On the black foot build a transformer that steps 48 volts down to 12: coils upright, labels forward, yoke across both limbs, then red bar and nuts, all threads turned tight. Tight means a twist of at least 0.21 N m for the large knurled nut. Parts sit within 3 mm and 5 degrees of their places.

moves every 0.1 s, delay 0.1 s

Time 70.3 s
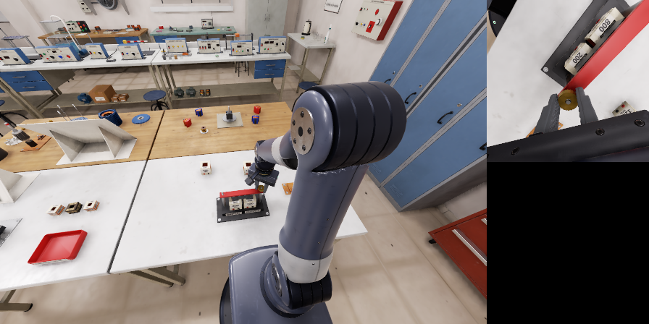C548 R519653346499600500415499553027e530532290 E492548

R501500500500558500500
R501500500500558500500
R502500500500559499500
R502500500500559499500
R502500500500559500500
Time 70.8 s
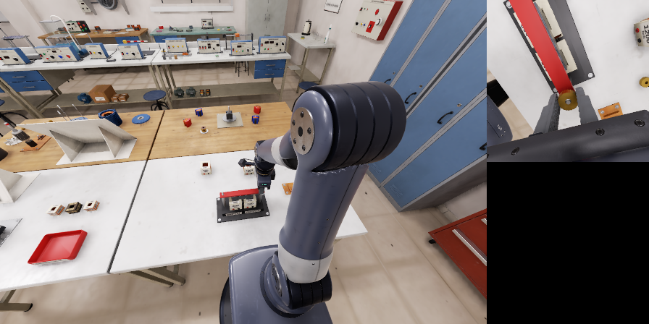C548 R519653346500600501511499599027e530532290 E492548

R502500499500558500500
R502500499500559500500
R502499499499560500500
R502499499499560500500
R502499499500559500500
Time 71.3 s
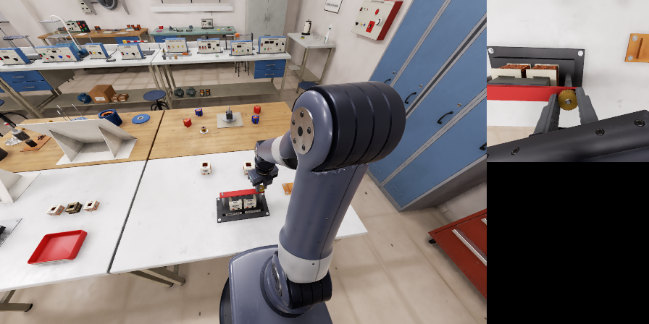C548 R520653346500600501594500535027e530532290 E492548

R502499498500559500500
R501499498499559500500
R501499498499559500500
R501499498500559500500
R501499498500559500500
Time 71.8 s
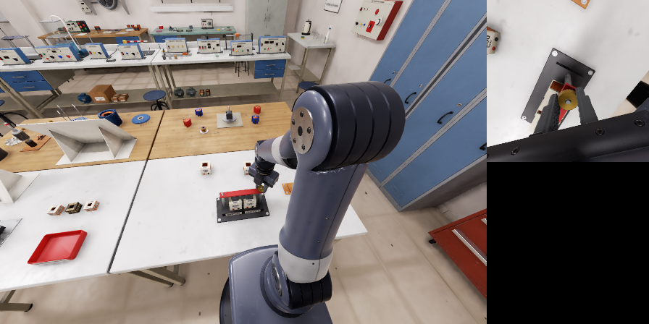C549 R520653346500600501572500431027e530532290 E492548

R501499498500559500500
R500499499500558500500
R500499499500558500500
R500499499500559500500
R500499499500559500500
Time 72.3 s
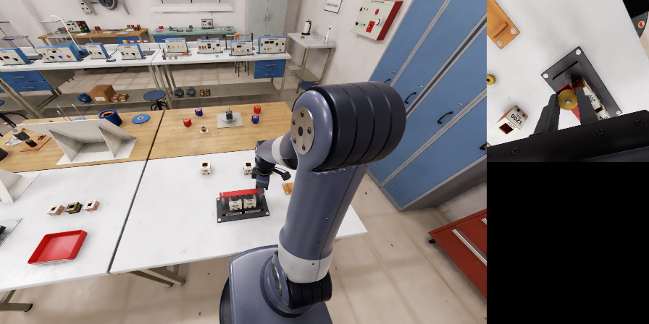C548 R520653346500600501471501404027e530532290 E492548

R500499499500560500500
R500499499500556500510
R500499500500534500500
R500499500500512500500
R501500499500502500500
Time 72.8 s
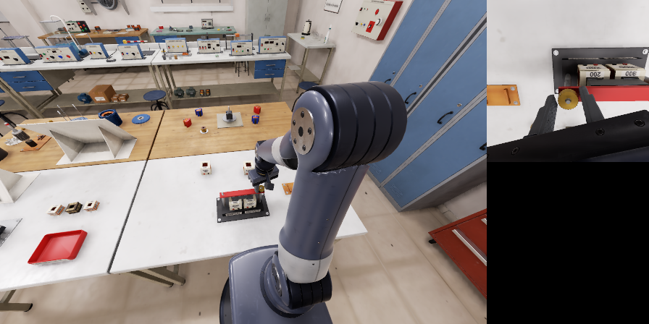C548 R520653346500600501408500460037e530532290 E492548

R501500499500496500500
R500500500500475500500
R500500501500453500500
R501500500500443500500
R501500500500441500500
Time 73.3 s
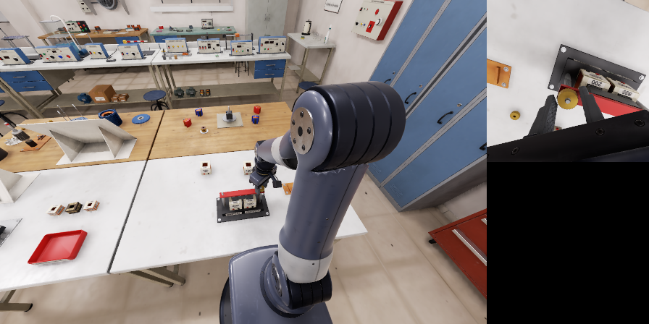C548 R520653346500600501436500423037e530532290 E492548

R500500500500441500500
R500500500500441501500
R501499499500442501500
R501499499500441500500
R500500500500442500500
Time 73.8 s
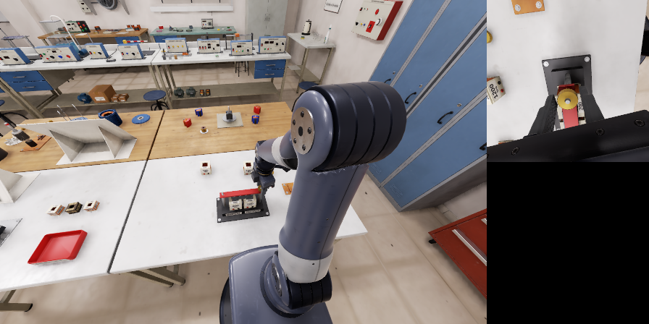C548 R520653346500600501541501409037e530532290 E492548

R500500500500440500500
R501500500500440500500
R501499499500441500500
R501499499500441500500
R500500499500440500500
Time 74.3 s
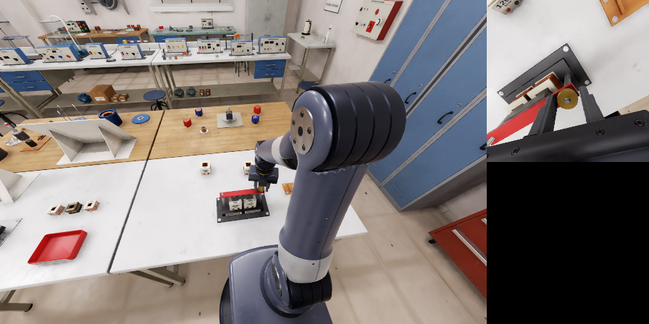C548 R520653346500600501600500497037e530532290 E492548

R500500500500441500500
R501500500500440500500
R501500500500441500500
R500500500500440500500
R500499500500442500500
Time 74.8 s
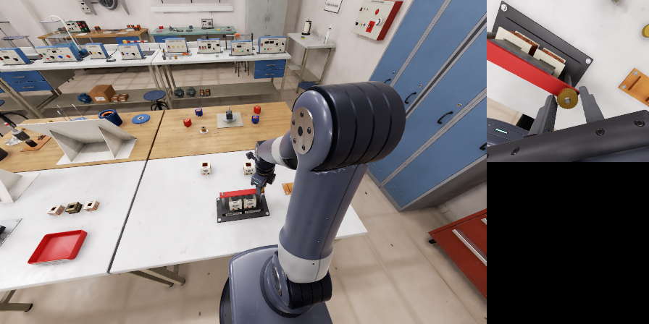C548 R520653346500600501547499588037e530532290 E492548

R501499499500441500500
R501500499500441501500
R500500500500441501500
R500500500500441500500
R501499499501444500500
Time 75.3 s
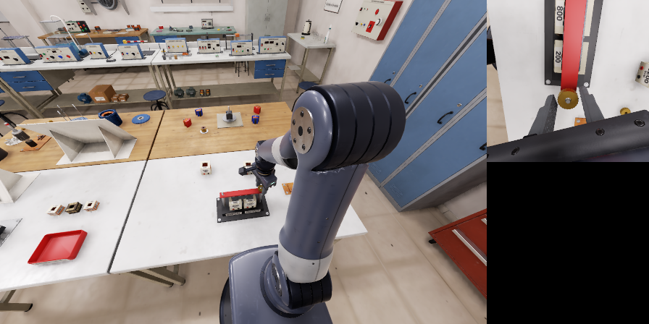C548 R520653346499600500441499581037e530532290 E492548

R501499500500466500500
R501500500500487500500
R500500500
hold
R500499499500501500463
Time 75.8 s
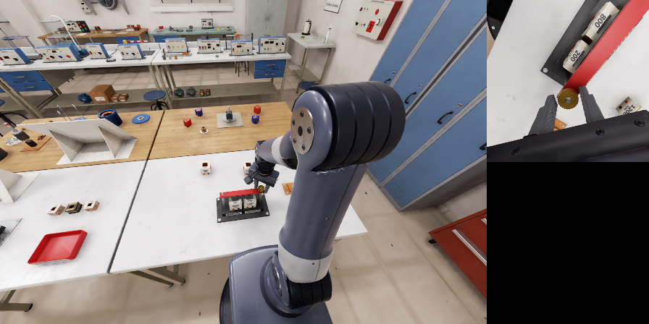C548 R520653346500600500413499549037e530532290 E492548

hold
R501500500
hold
R501500500500504500500
R501500500500523500500
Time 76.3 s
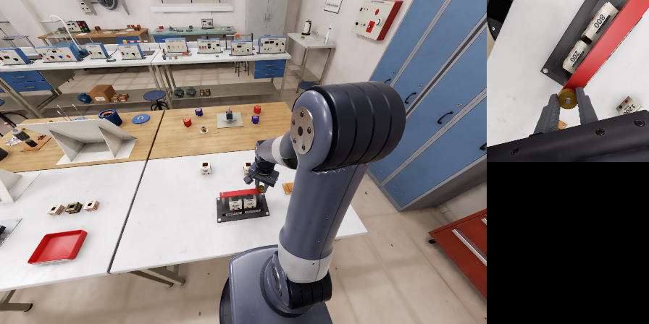C548 R520653346500600500414500551027e530532290 E492548

R501500499500543500500
R501500499500552500500
R501500499500554500500
R501500499500555500500
R501500499500555500500
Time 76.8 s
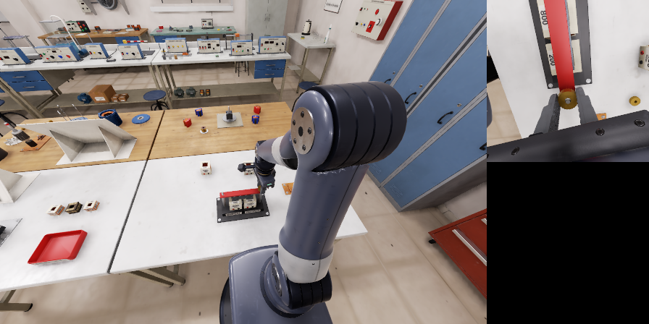C548 R520653346499600501481499598027e530532290 E492548

R501500499500554500500
R501500499500554500500
R501500499499555500500
R501500499499555500500
R501500499500555500500
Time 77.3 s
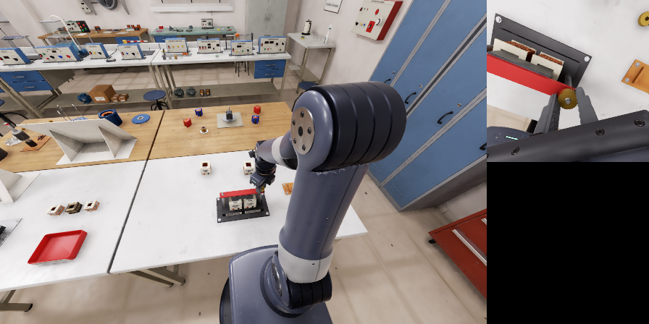C548 R520653346499600501567500575027e530532290 E492548

R501500499500555500500
R501500498499555500500
R500500498499554500500
R500500498499554500500
R500500498499555500500
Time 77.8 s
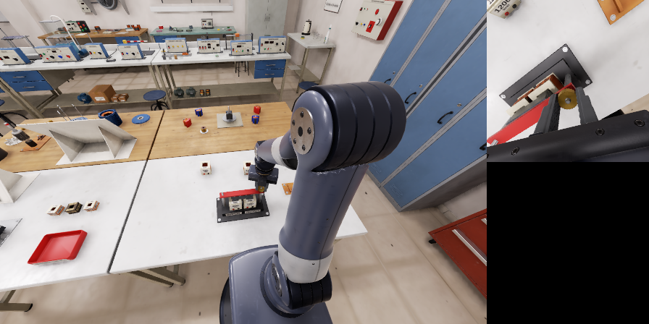C549 R520653346500600501596500471027e530532290 E492548

R500500498500555500500
R500500498500555500500
R500500499499555500500
R500500499499554500500
R500500499500555500500
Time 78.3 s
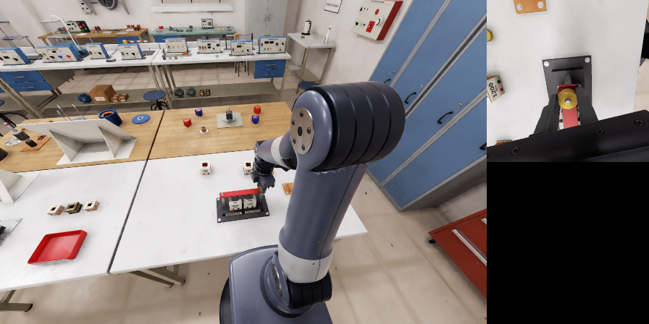C548 R520653346500600501533501406027e530532290 E492548

R500500499500556500500
R500500499500554500500
R500500499500554500500
R500500499500555500500
R500500499500552500510
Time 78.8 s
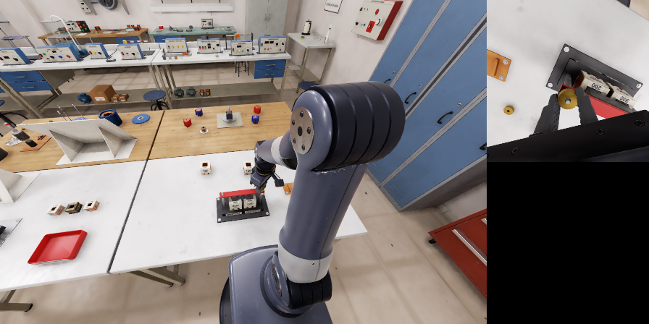C548 R520653346500600501429500429027e530532290 E492548

R500500499500533500500
R500500500
hold
R501500500500496500500
R501500500500475500500
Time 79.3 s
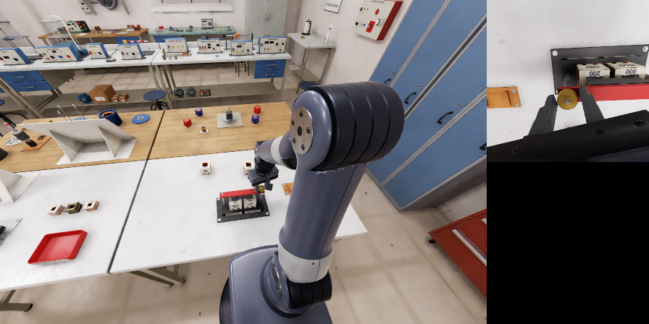C548 R520654346500600500408500461037e530532291 E492548

R500500500500453501500
R500499500500443501500
R501499499500441500500
R501500499500441500500
R500500500500440500500
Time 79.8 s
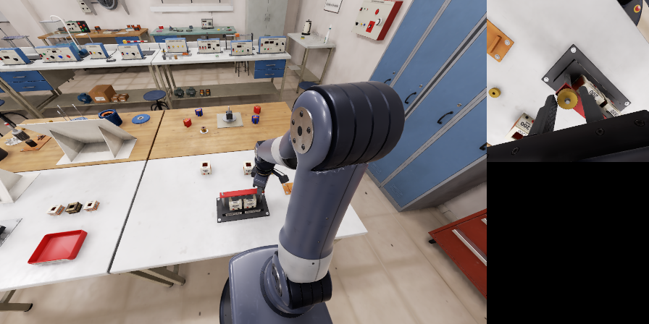C548 R520654346500600500474500404037e530532291 E492548

R501500500500440500500
R501499500500441500500
R501499499500442501500
R500500499500442501500
R500500500500441500500
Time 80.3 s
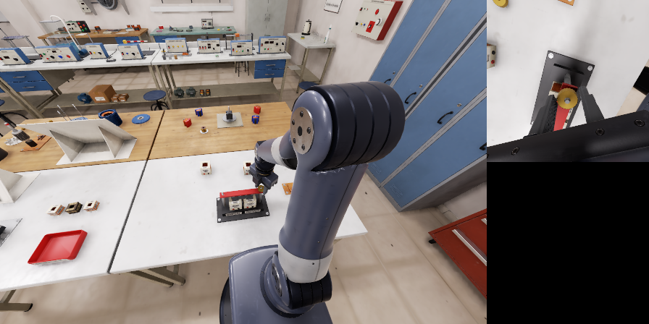C548 R520654346500600501575501434037e530532290 E492548

R500500500500441500500
R501500500500440500500
R501500499500441500500
R501499499500441500500
R500499500500441500500
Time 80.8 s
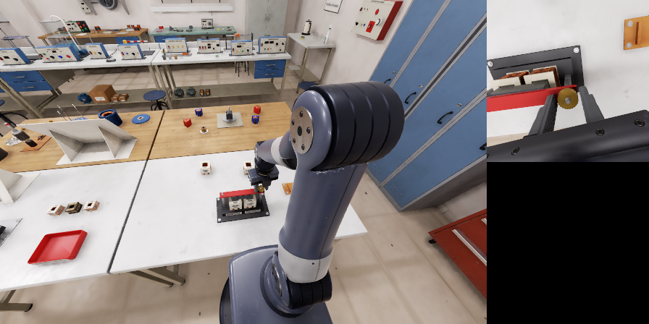C548 R520654346500600501592500539037e530532291 E492548

R500500500500442500500
R500500500500441500500
R501500499500440501500
R501500499500441501500
R501499500500440500500
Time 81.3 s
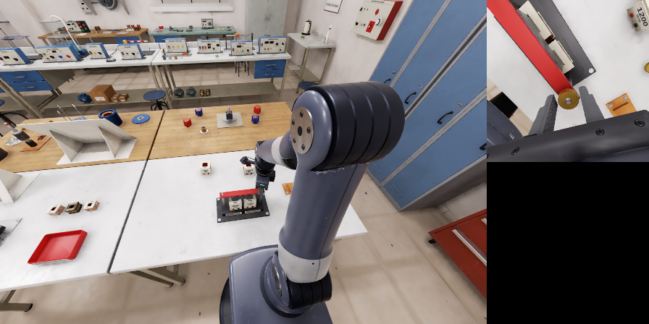C548 R520654346499600500506500600037e530532291 E492548

R500499500501442500500
R500500500501442500500
R501500499500446500500
R501500499500466500500
R501500500500488500500
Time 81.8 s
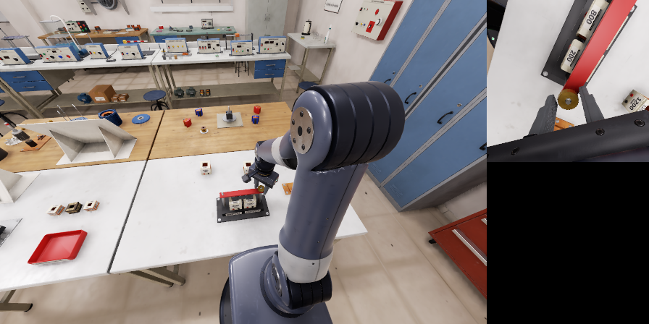C548 R520654346500600501420499560037e530532291 E492548

hold
R500499500
R500499499500501500463
hold
hold
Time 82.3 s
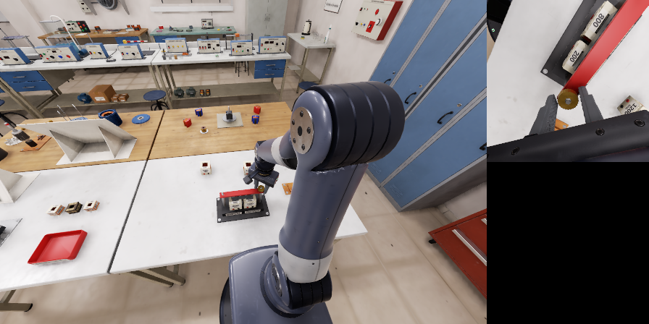C548 R520654346500600500414500552031e530532291 E492548

hold
R501500500500504500500
R501500500500524500500
R501500500500547500500
R501500500500557500500
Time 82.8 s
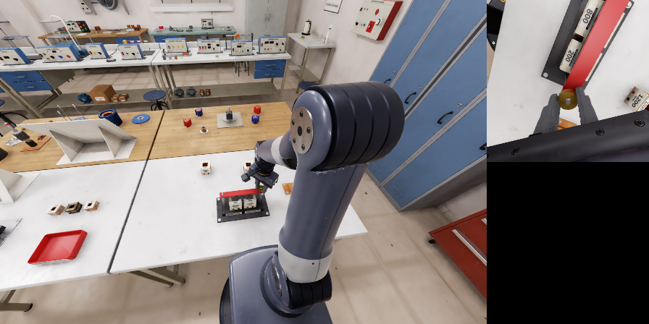C548 R520654346500600500430499572027e530532291 E492548

R501500500500558500500
R501500500500559500500
R501500499500560500500
R501500499500558500500
R501500499500559500500
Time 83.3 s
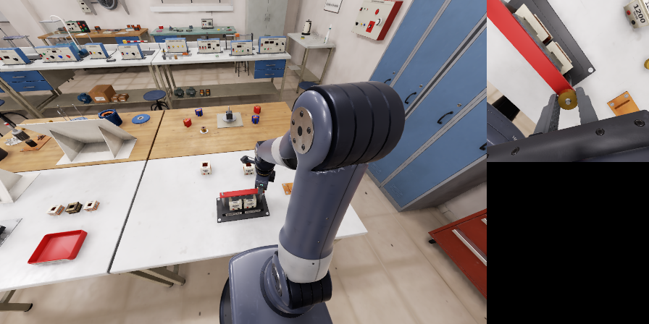C548 R520654346499600501533499594027e530532290 E492548

R501500499500559500500
R501500499499560500500
R501500498499559500500
R501500498500559500500
R501500498500559500500
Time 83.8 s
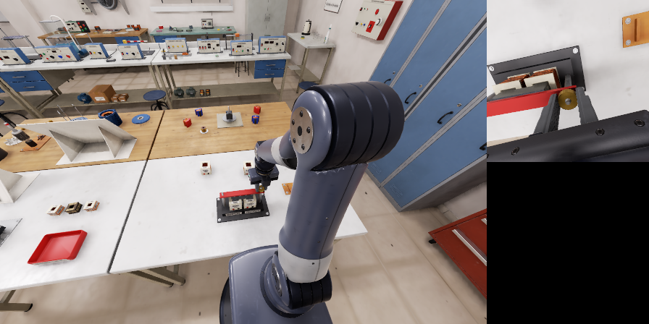C549 R520654346500600501599500512027e530532290 E492548

R500500498499558500500
R500500498499558500500
R500500498499560500500
R500500498500559500500
R500500498500559500500
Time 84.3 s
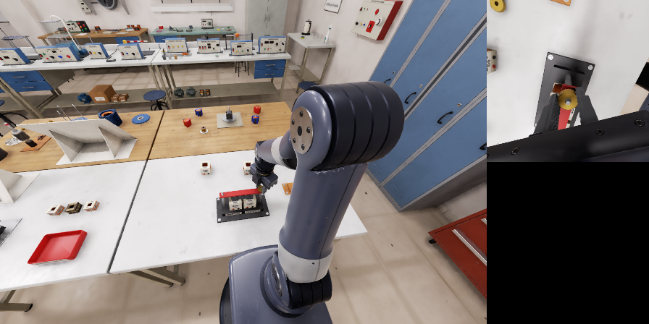C548 R520654346500600501555501417027e530532291 E492548

R499500499499560500500
R499500499499559500500
R499500499500558500500
R499500499500560500500
R499500499500559500500
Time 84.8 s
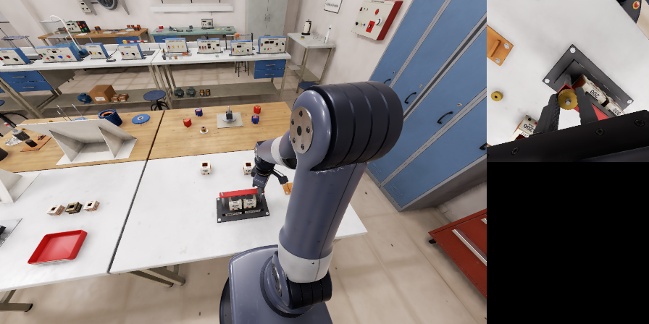C548 R520654346500600500449500414027e529532291 E492548

R499500500500554500510
R500500500500534500500
R500500500500512500500
hold
R500500500500495500500
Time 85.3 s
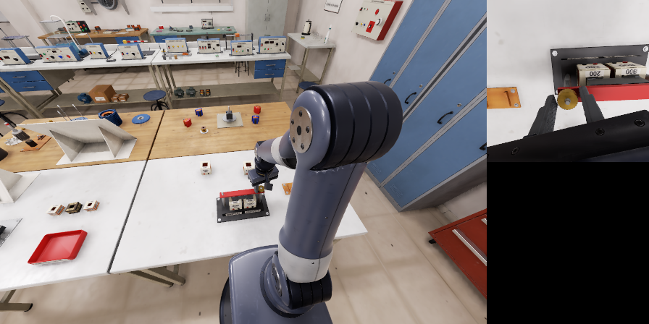C548 R520654346500600500407500462037e530532291 E492548

R501500499500474500500
R501499499500453500500
R501499500500443501500
R500500500500441501500
R500500500501441500500
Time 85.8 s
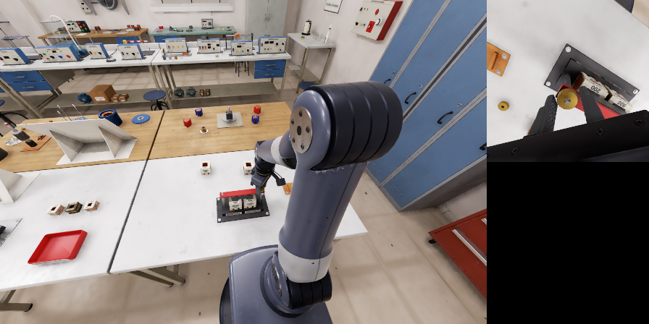C548 R520654346500600500454500411037e530532291 E492548

R500500499501441500500
R501499499500441500500
R501499500500442500500
R501500500500442500500
R501500500500441500500
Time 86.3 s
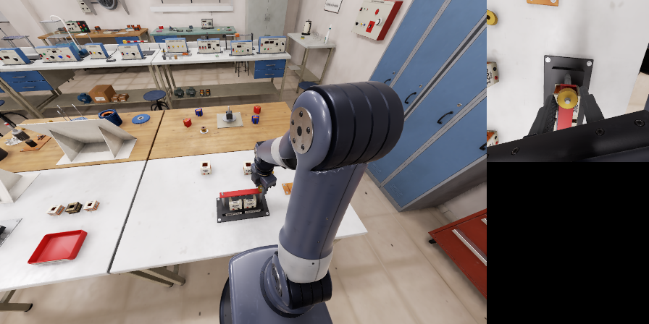C548 R520654346500600501559501419037e530532291 E492548

R501500500500440500500
R500499500500441500500
R500500499500442500500
R500500499500441500500
R501500500500442500500
